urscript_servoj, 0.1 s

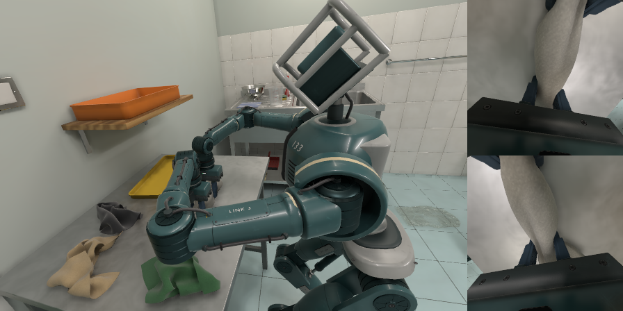R joints 94 23 -95 97 93 -86 -15, 449 -48 838, 1 1 -100, 100 -2 1, 30. L joints 89 26 -88 98 89 -91 -19, 450 70 838, 0 0 -100, -100 1 0, 27. Torso joints 271. Base. Camera 121 606 1330, 28 -86 -42, -96 -26 -10
servoj([1.6343, 0.4020, -1.6508, 1.6884, 1.6159, -1.4967, -0.2690]) # right
rq_move(187) # right
servoj([1.5473, 0.4618, -1.5419, 1.7139, 1.5495, -1.5861, -0.3260]) # left
rq_move(193) # left
set_torso([0.271])
set_base([0.000, 0.000, 0.0000])

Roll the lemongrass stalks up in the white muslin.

servoj([1.6339, 0.4020, -1.6504, 1.6874, 1.6172, -1.4967, -0.2680]) # right
rq_move(191) # right
rq_move(200) # left
set_base([0.000, 0.000, 0.0001])
